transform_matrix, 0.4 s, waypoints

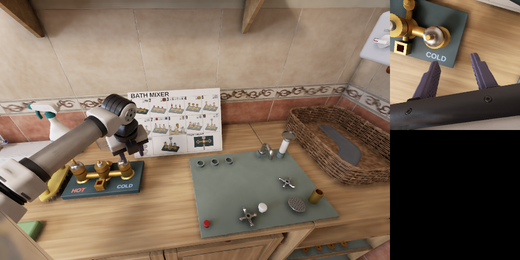R 519 433 1036, 13 21 -97, 88 -47 2, 49. Base. Head 28 37. Camera 247 40 1473, 70 37 -61, 47 -88 0
matrix: 0.448 0.884 0.131 0.519 0.858 -0.466 0.214 0.433 0.250 0.017 -0.968 1.036; gripper: 0.049
base: 0.000 0.000 0.000
head: 0.487 0.651

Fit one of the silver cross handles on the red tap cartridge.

matrix: 0.308 0.948 0.080 0.541 0.940 -0.316 0.130 0.277 0.148 0.035 -0.988 1.009
head: 0.486 0.651
